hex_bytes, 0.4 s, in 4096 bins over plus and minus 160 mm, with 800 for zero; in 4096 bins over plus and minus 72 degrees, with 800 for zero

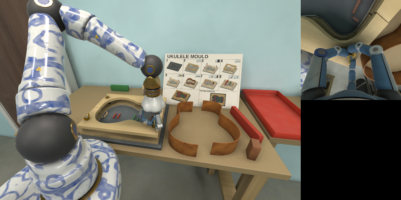R -2 394 456, 0 100 0, 98 0 -19, 18, tips 0 -14 133, 15 -8 133, -14 13 133. Base. Camera 463, -2 51 86, 100 4 0

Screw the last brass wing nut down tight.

8098038037F5803B82FFC8008AC78572B77D73B8E077C750800800800
